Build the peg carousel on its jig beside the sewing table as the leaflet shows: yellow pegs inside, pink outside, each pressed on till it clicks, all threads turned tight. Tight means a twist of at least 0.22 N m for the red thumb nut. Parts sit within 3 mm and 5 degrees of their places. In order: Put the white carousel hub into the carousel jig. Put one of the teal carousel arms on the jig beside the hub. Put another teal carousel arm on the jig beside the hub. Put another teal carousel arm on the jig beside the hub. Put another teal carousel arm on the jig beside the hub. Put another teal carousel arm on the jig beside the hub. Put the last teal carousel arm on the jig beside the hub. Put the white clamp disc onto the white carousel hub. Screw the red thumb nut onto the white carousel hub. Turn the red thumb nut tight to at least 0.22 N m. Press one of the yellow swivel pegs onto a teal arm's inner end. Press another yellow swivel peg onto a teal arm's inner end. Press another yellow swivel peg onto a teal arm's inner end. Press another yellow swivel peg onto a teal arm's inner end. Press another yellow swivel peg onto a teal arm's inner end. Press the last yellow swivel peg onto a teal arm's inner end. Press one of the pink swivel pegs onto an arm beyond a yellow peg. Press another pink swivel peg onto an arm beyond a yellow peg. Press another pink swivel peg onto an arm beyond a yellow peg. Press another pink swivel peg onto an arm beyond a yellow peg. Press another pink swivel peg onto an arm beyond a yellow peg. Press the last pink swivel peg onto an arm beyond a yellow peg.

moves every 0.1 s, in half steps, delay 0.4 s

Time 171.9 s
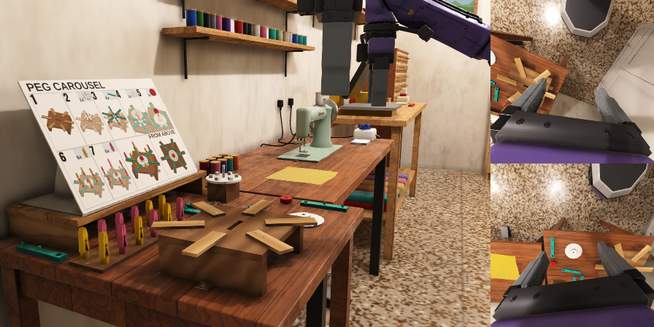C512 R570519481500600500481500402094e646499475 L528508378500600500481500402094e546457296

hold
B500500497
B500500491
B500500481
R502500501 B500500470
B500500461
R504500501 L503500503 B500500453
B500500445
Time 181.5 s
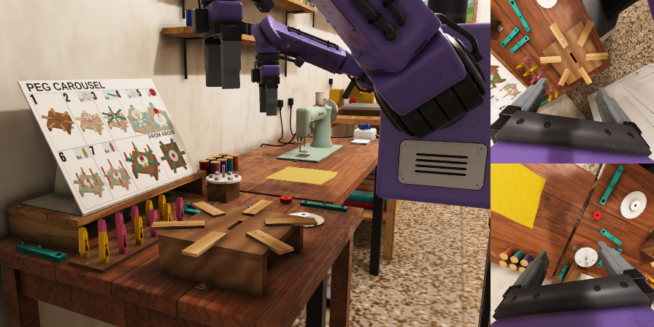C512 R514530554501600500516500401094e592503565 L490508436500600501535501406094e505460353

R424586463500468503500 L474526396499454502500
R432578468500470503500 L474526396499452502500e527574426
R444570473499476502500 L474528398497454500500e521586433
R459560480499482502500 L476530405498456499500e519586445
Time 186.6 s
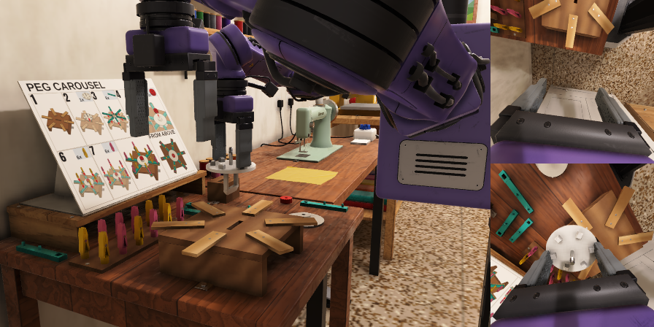C512 R493546456500600500557500418081e536506527 L477522387500600500590500456094e518492317

R505520464e493512475
R503514481e496514486
R502508491e498508493
hold
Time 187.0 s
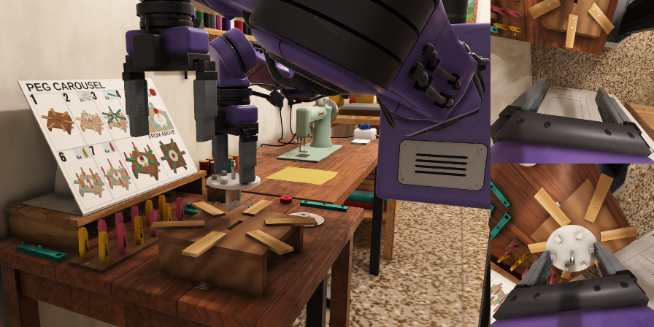C512 R495549443500600500557500418081e532506516 L477522386500600500590500456094e518492317

hold
hold
R500504500
R500508500
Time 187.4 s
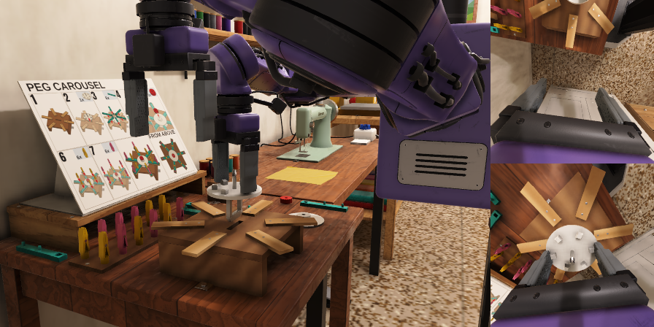C512 R495553437500600500557500418081e531508513 L477522386500600500590500456094e518492317

R502512501
R502512501
R502512501
R500512500
R500514500
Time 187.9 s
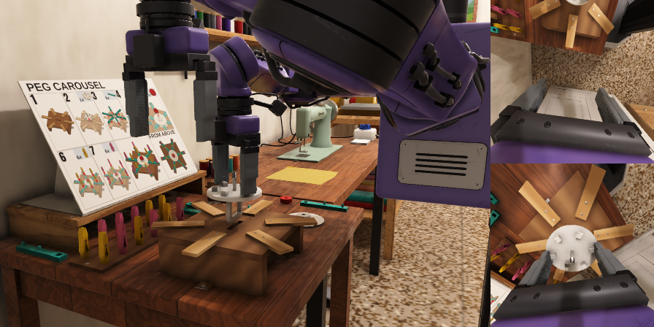C512 R495553437500600500557500418081e531509513 L477522387500600500590500456094e518492317

R500514500
R500510500
hold
hold
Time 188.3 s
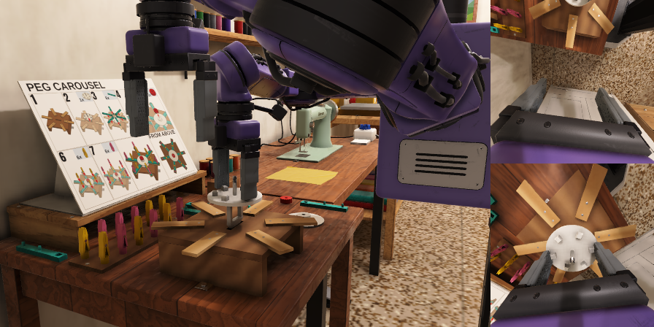C512 R495556437500600500557500418081e531510513 L477522387500600500590500456094e518492317

hold
R500514500
R500530500e503528500
R500544500
R502546501
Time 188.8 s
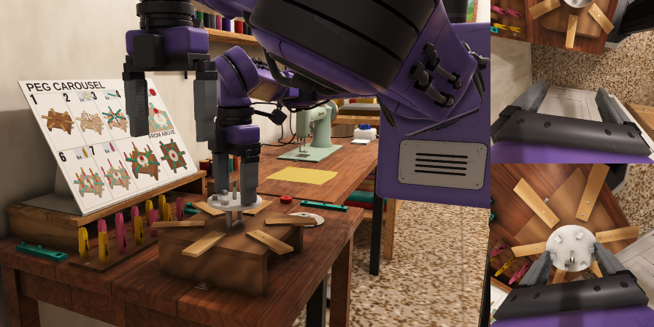C512 R495557437500600500557500418081e531511513 L477522387500600500590500456094e518492317

R502540501
R502532501
R500522500500504500500
R500514500500508500500
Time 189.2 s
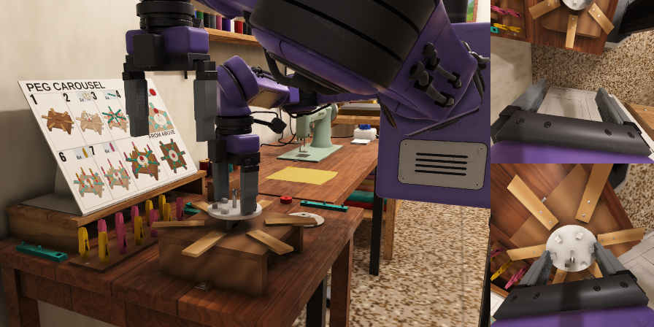C512 R495562437500600500557500418081e531514513 L477522387500600500590500456094e518492317

hold
R500504500500504500513
hold
hold
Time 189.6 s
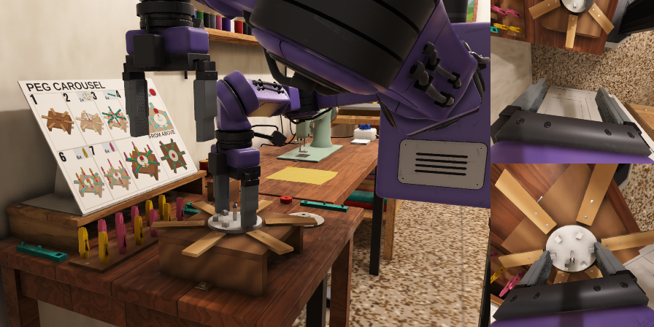C512 R495568437500600500556500417081e532518513 L477522387500600500590500456094e518492317

hold
R500496500 L500498497500498500500
R500482500e498496499 L501492477500490500500
R502464501e497484500 L501486453500480500500
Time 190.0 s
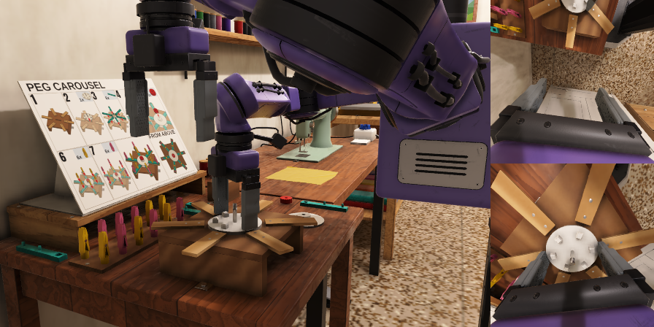C512 R495569437500600500554500416094e532518513 L477522387500600500590500456094e518492317

R500444503499504502500e498472506 L501488429500472500500
R499428507499510502500e499458513 L501494419500468500500
R498416527497514503500 L503506426500472500500
R495410551496518502460 L503512442498480499500
R492422583495520503460e526452570 L500512466
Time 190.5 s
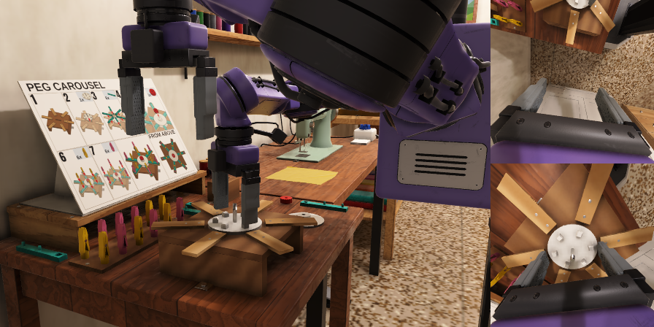C512 R495565437500600500554500416094e532517513 L477521382500600500593500462094e519495316

R488442609495522503460e539472587 Le512508495
R486466626496522505460e549492596 L500502497497498500500
R485484633496522505500e558504595
R486496636496522505500e562512591 Le505494497
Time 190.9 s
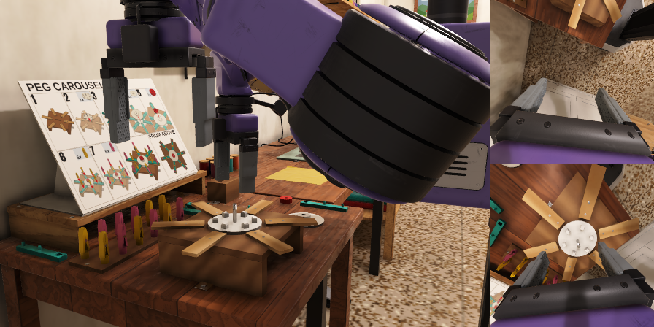C512 R495553441498600498548500412094e532509517 L478522371500600501597500476094e523506313

R487500637497524503500e567514585 L501500498500500500500
R487500637497524503500e568516575
R484502637497524503500e569516567
R481502637498522506500e570516560
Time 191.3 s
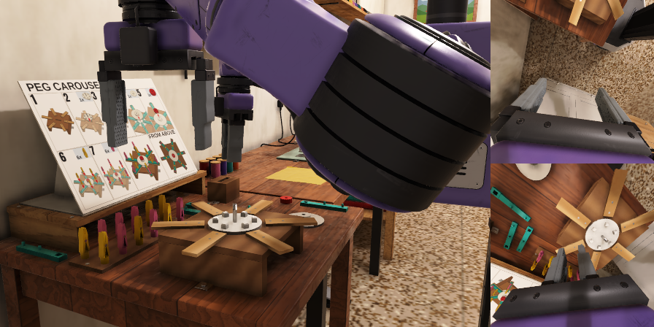C512 R493545460495600496537498407024e540505532 L477522369500600500597500478094e524508312

R477502636498522506500e562512551
R471500634498522506500e555510540 Le498500499
R464500630498522506500e542512528
R454498629498524506500
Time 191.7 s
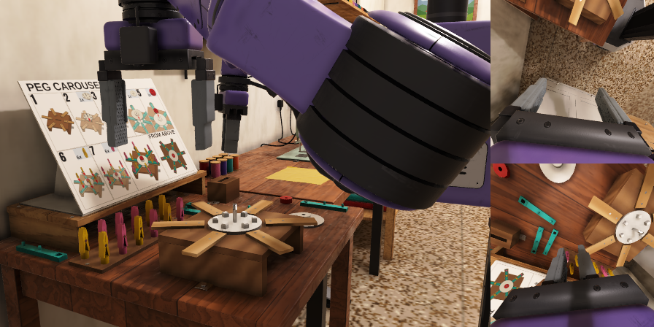C512 R490545486491599494522496403024e551508546 L478522369500600500597500478094e525507312

R450500628500524506500
R444500626500524506500
R439500625499522507500e497508497
R436500622499522507500e487508491
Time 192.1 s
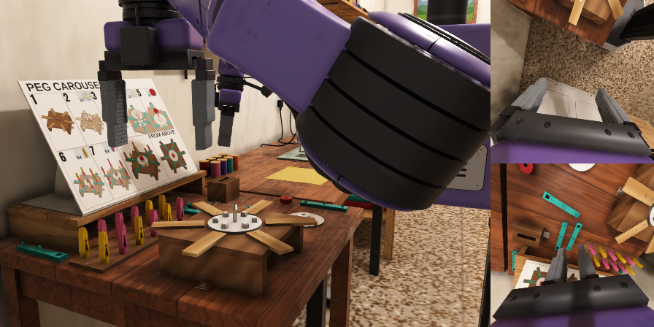C512 R485545509487599493509495401024e561510553 L478522369500600500597500478094e524508312

R436502622499522507500e476508485
R435502621501524508500
R436504619501524508500
R438518618501524508500
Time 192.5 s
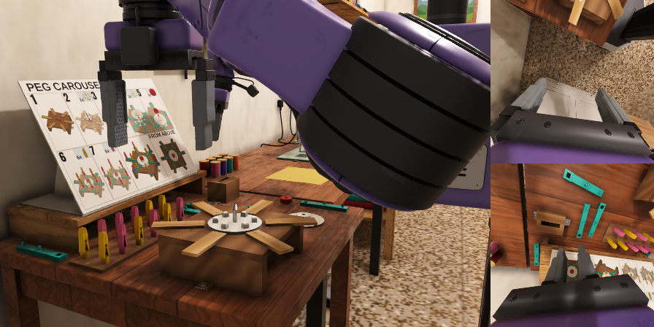C512 R475545530483598494496494400024e563511555 L478522369500600500597500478094e524508312

R441538611501522508500
R450572591501522508500e459518465
R461596569502522507500e472530468
R476614543502522507500e489542482
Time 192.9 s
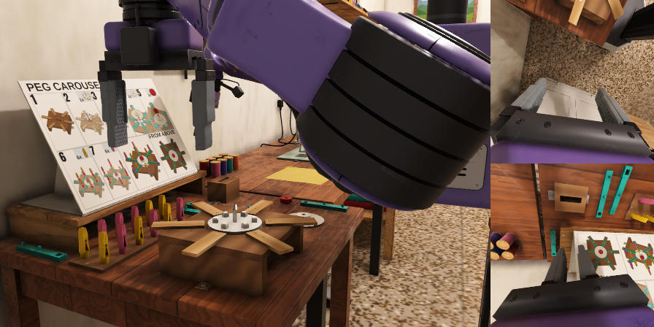C512 R465546551479598496483492402024e559511552 L478522369500600500597500478094e524508312

R486614522503520508500e502550494
R493606508503518508500
R496594502502516507500
R498576499502512504500
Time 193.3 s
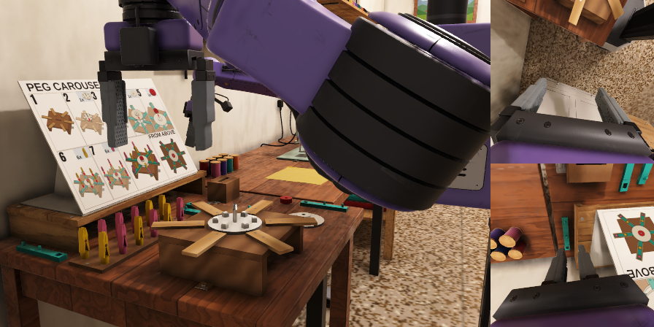C512 R457558566475597498471491405024e551513546 L478522369500600500597500478094e524508312

R498560499500508503500
R498536499
hold
hold
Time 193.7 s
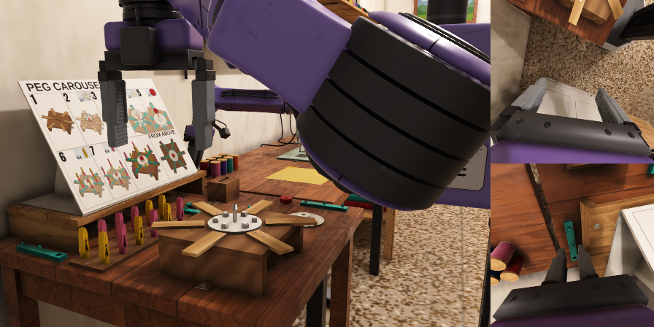C512 R456575568472596502461491408024e552520545 L478522369500600500597500478094e524508312

hold
hold
R500512497
R498524496
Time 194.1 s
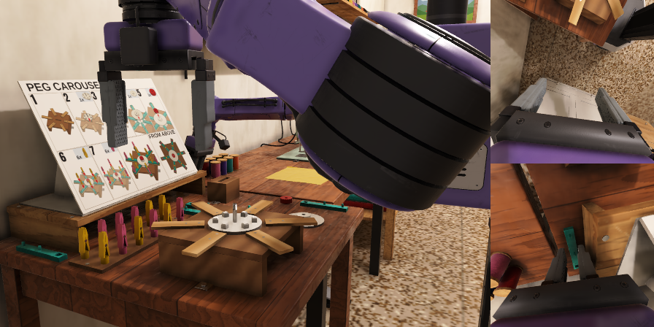C512 R455581568471596503459490409024e552523544 L478522369500600500597500478094e524508312

R498530496
R497526497
R500518497
R500510497500500500476
R500506500
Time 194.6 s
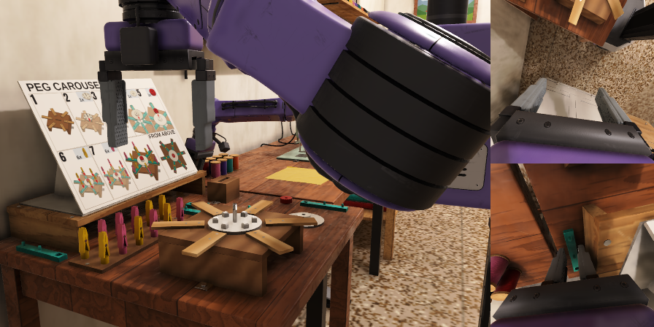C512 R455583567471596503459490409024e552523544 L478522369500600500597500478094e524508312

hold
hold
hold
hold
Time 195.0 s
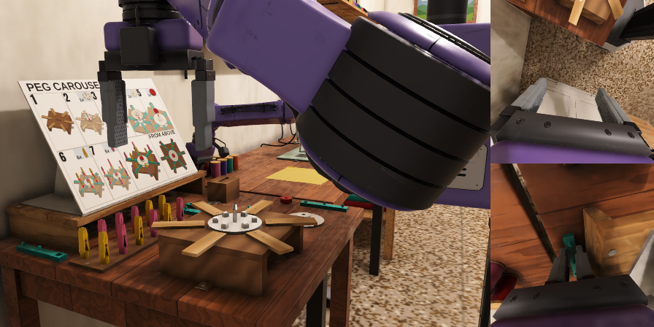C512 R455586567471596503459490409017e551524543 L478522369500600500597500478094e524508312

hold
R502492501
R506478500
R528458495e545496539
R557442489e578496562
R587430485500494500500e603492576
R601422479500486500500e610484572
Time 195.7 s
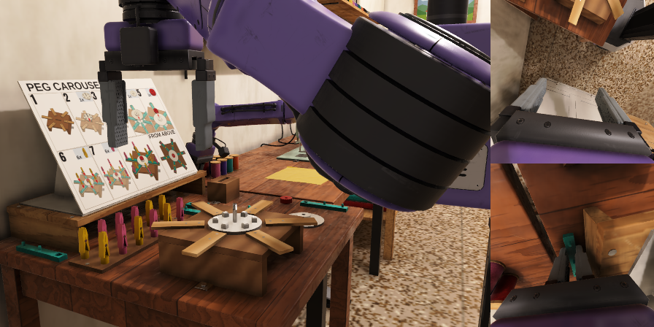C512 R455586567471596503459490409016e551524543 L478522369500600500597500478094e524508312

R603422470498472499500e606476560
R599426459500462497500e594474547
R586436437500454497500e579476534
R575448414500450497500e560482523
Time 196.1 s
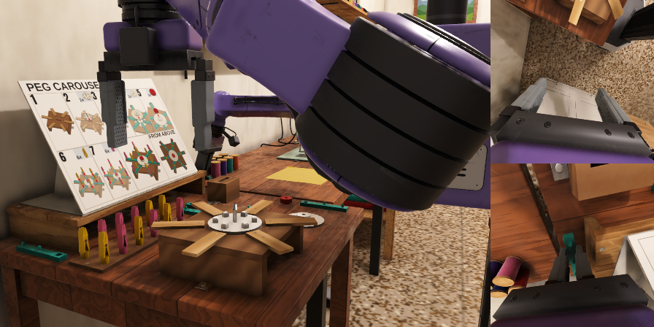C512 R465576565470595503460491409016e562524551 L478522369500600500597500478094e524508312

R558464394500450497500e539490513
R547478382500450497500e519496506
R538490374501450498500e507504501
R535496371501450498500
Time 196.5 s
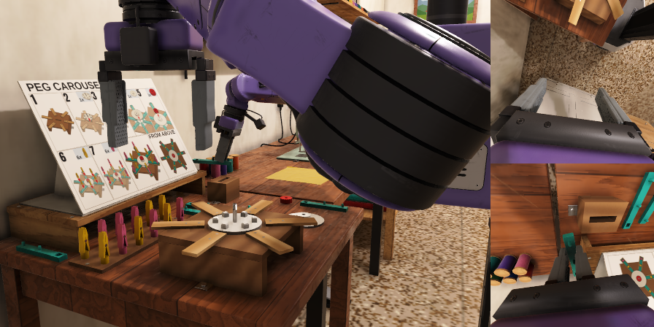C512 R480564557470595498481492402016e579520561 L478522369500600500598500478094e524508312

R530500370501448498500
R530502370500448500500
R530502370500450500500e474512491
R530502370500450500500e466516487
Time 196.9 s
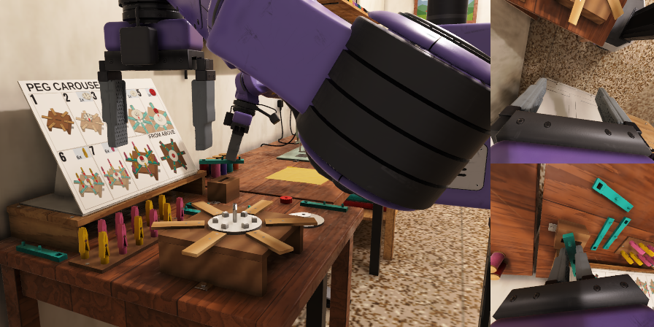C512 R488561541472596491506492400016e584519562 L478522369500600500598500478094e524508312

R530502370500450500500e459516483
R529502372500450500500e453514481
R531502373502452501500e449514477
R531502373502452501500e443516471
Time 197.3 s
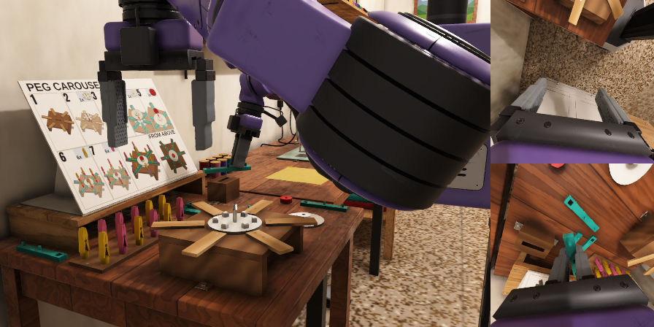C512 R493561516477596484538493408016e582519561 L478522369500600500597500478094e524508312

R531502376502452501500e441518467
R530502383500454500500
R528502395500458500500
R526502406500464500500
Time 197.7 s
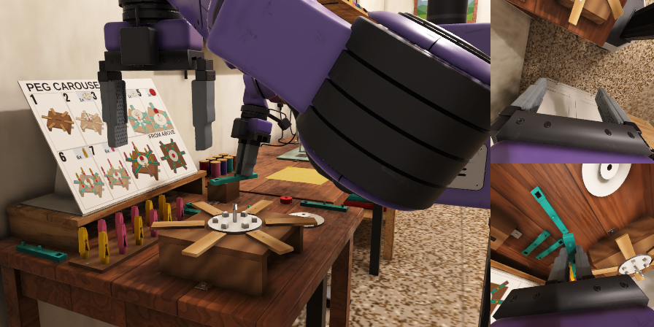C512 R498561494482596478563494422016e574522558 L478522369500600500597500478094e524508312

R524502420499468502500e458514466
R524504433499474502500
R520504449499482502500
R519504463
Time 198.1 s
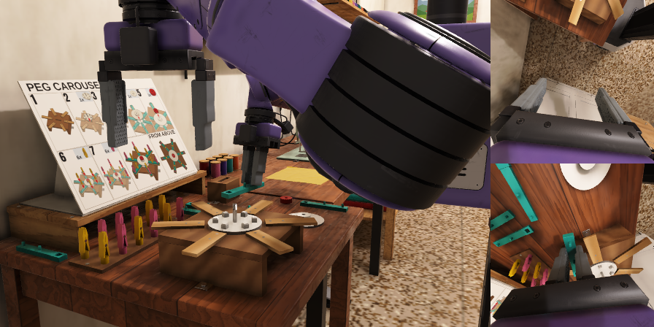C512 R503562475488596475581495441016e564524552 L478522369500600500597500478094e524507312

R514502478500496500500
hold
hold
R500500500
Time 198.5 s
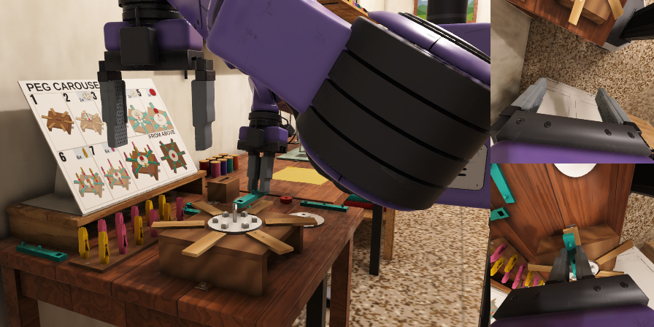C512 R507563464491596473588496454016e558526547 L478522369500600500597500478094e524508312

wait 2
R497506500498500496500
R497512500495498493500
R497514500
R500514500
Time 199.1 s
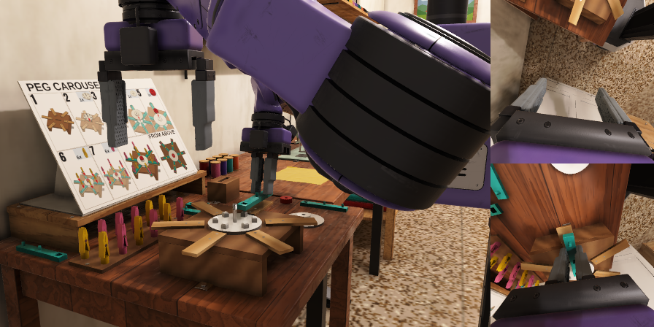C512 R508563462491596473589495455016e556526546 L478522369500600500597500478094e524508312

R500512500
R500512500
R500512500
R500510500
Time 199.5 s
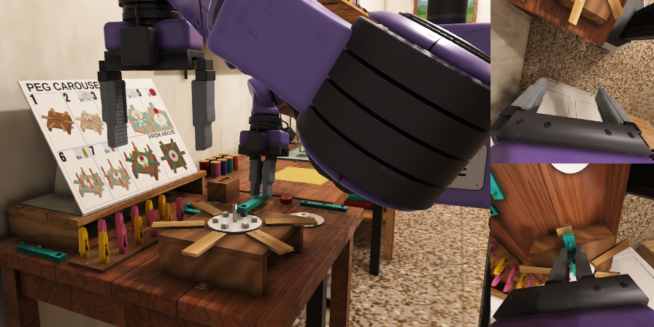C512 R508564462494596472589492455016e556527546 L478522369500600500597500478094e524508312

R500508500
hold
hold
hold
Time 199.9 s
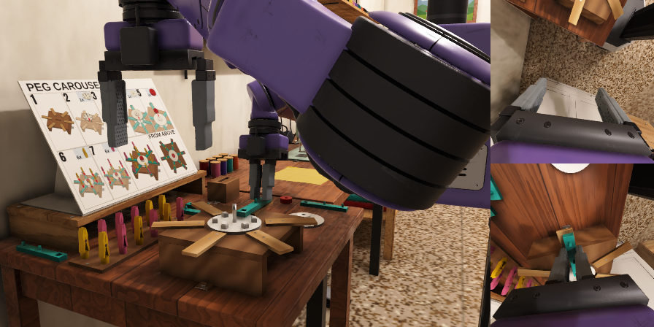C512 R508566462495596471589492456016e557528546 L478522369500600500597500478094e524508312

R500504500500500500510
R500504500500500500507
Re501508498
hold
R502490501
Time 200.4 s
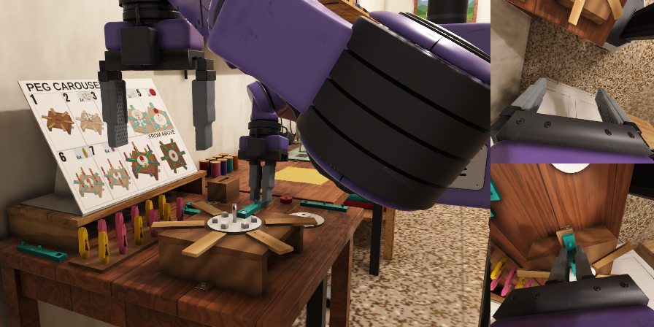C512 R508567462495596471589492456016e557528546 L478522369500600500597500478094e525508312

R500474500
R499464513503502500500
R498466533506502500500e505474512
R496476563510504498500e520476523
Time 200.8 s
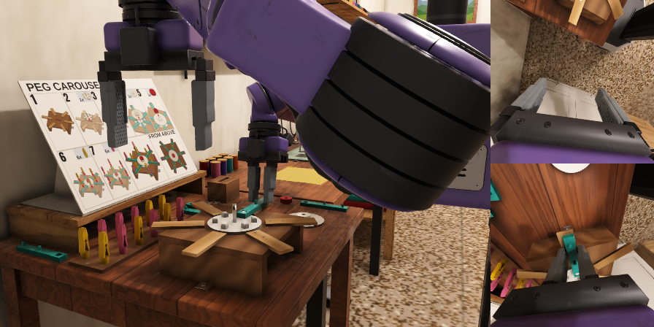C512 R508567462495596471589492456023e557529546 L478522369500600500598500478094e524508312

R494488590514506496500e533478532
R492504610517506496507e544478538
R490518621518508494500e549484538
R492534623520508496500e552496532
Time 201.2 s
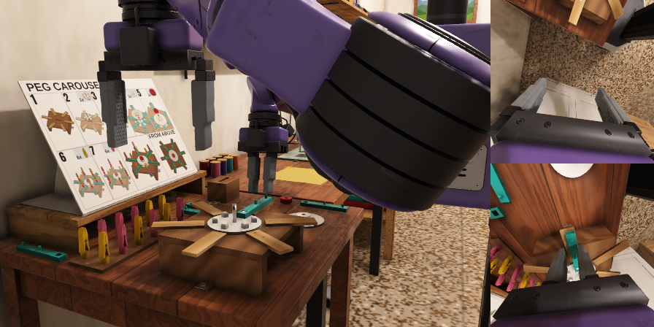C512 R507563463494596473589492455023e557526547 L478522369500600500597500478094e524508312

R490548621520508496500e549502526
R492556613520508496500e544510520
R493560605518508494500
R494560593517506496500
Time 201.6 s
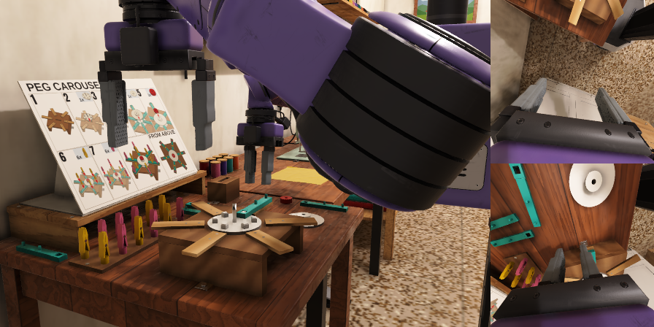C512 R506563483496598482587495450030e564522553 L478522369500600500597500478094e524508312

R494556580514506496500
R497550561511504496500
R499542547510504498500
R499532531
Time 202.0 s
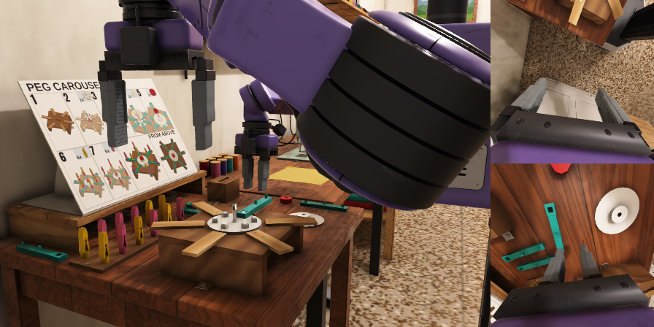C512 R505572502498600493584498446030e571524557 L478522369500600500597500478094e525508312

Re506512500
hold
R499502502
hold
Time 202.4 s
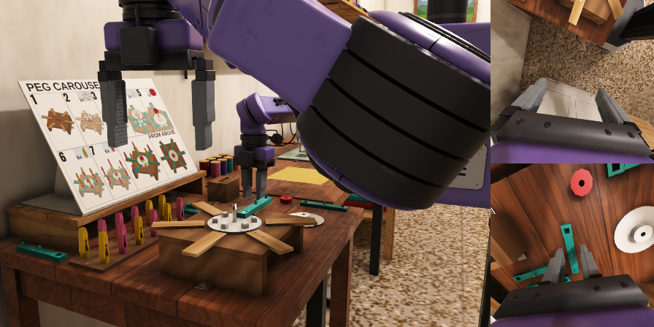C512 R504581512500600499583500444030e575525558 L478522369500600500597500478094e525508312

hold
R501512498
R501526498
R501532498
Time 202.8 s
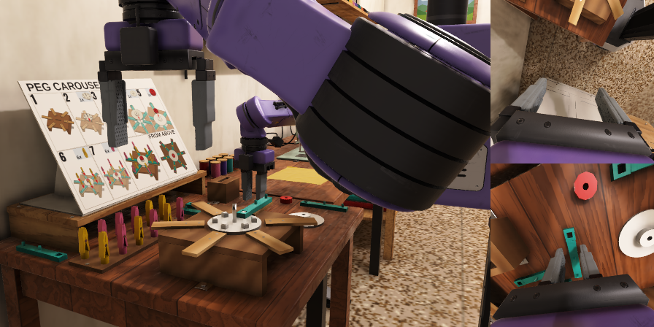C512 R504582514500600500583500444030e576526558 L478522369500600500598500478094e524508312

R500528500
R500518500
R500510500500500500469
hold
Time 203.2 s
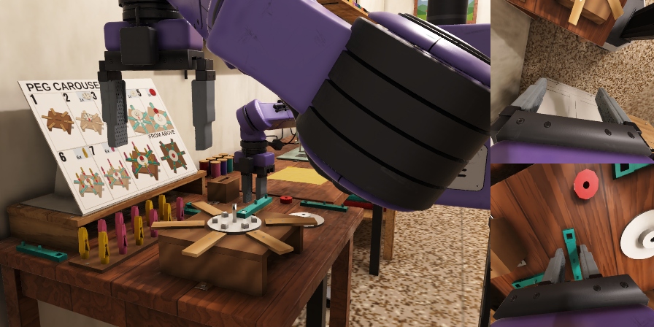C512 R504585513500600500583500444030e576527558 L478522369500600500597500478094e524508312

R500502500
hold
hold
hold
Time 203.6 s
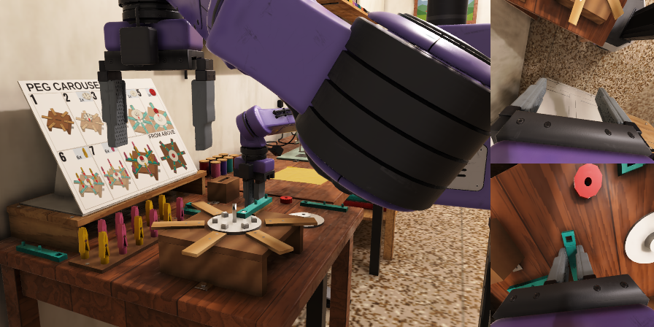C512 R504588513500600500583500444017e576528557 L478522369500600500597500478094e524508312

hold
R500490500
R500476494
R495454475e484488497
R491440447500498500500e464482490
R485430416500496500500e442480479
R481428396500494500500e424474469
R480426385e415470458
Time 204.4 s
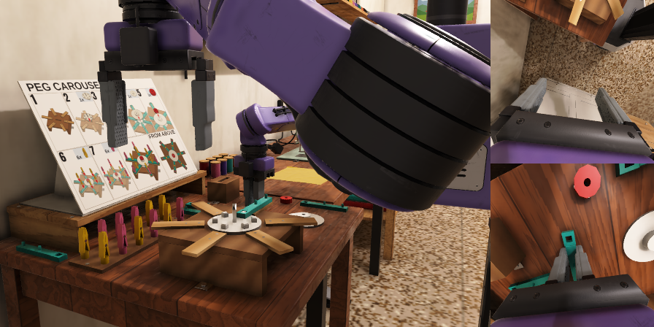C512 R504586513500600500583500444017e576528557 L478522369500600500597500478094e524508312

R480428379498494499500e410466448
R480428379e409462440
R479430378500494500500e412456434
R478436375e417454428
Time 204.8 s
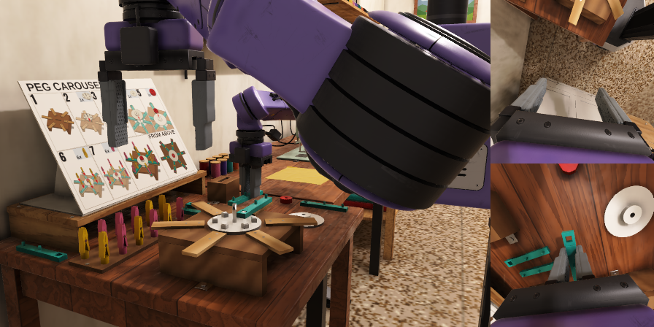C512 R501574499500600500584501446017e567524554 L478522369500600500597500478094e524508312

R478444373500494500500e420456418
R478452370e427462410
R478462367497494500500e432472399
R478474364e440480392
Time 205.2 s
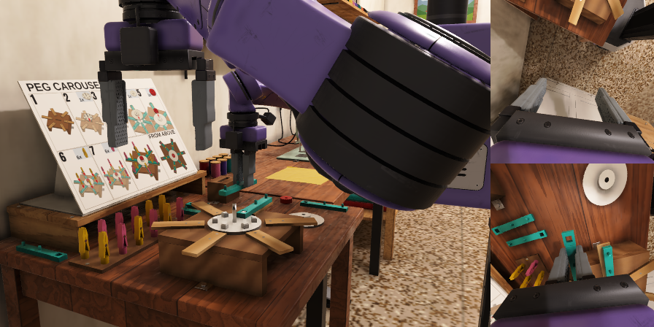C512 R498562479500600500585500448017e552518545 L478522369500600500597500478094e524508312

R478486364499494502500e448488386
R478496373e456490385
R479506381499496502500e468498393
R481518396499496502500e479508405
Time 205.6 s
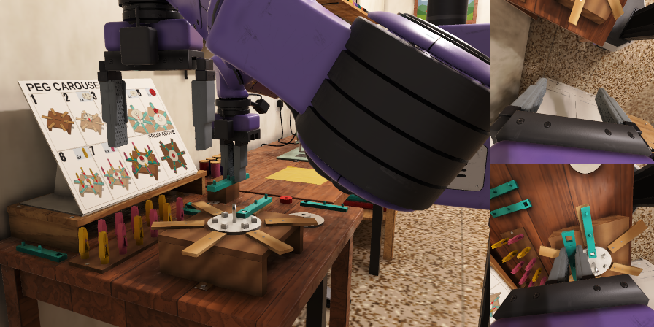C512 R494554456501600500587500451017e538511530 L478522369500600500597500478094e524508312

R484528412e487516417
R488538434497496503500e493528435
R491544452
R494544471
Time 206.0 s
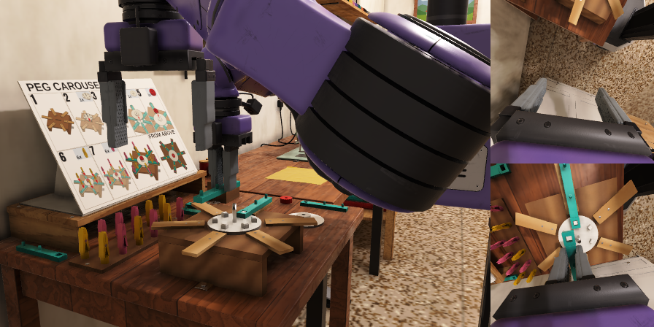C512 R490554435501600501588499453017e530509510 L478522369500600500598500478094e524508312

R496540486
R500526494
hold
R500504500
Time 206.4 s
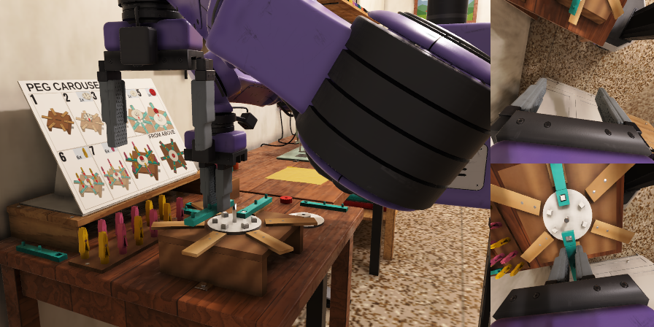C512 R488560423500600500589500455017e528512498 L478522369500600500597500478094e524507312

hold
hold
hold
R499506502501500498500
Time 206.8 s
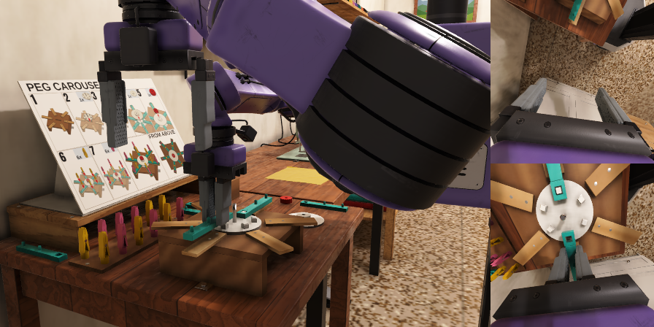C512 R488564422500600499589500455017e529515496 L478522369500600500597500478094e525507312

R499510502
R500514500
R500512500
R500512500
R502512501
R502512501
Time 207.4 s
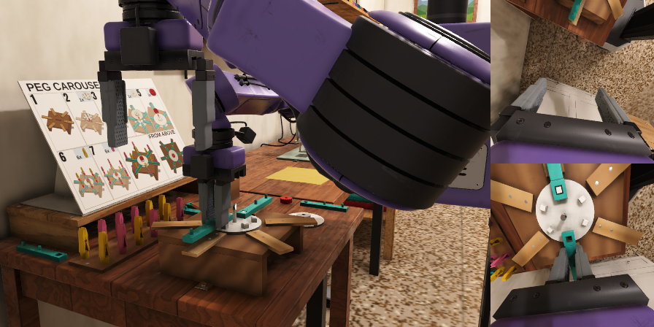C512 R488565422500600500589500455017e529515496 L478522369500600500597500478094e525507312

R502512501e500512497
Re501510496
hold
R499502502501500498500
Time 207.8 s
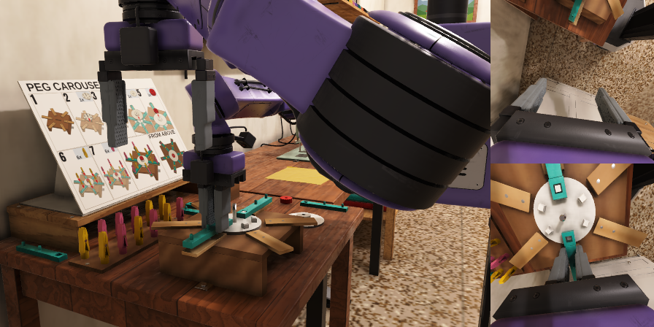C512 R488567422500600500589500455017e529516495 L478522369500600500597500478094e525507312

hold
hold
hold
R500502500503500500514
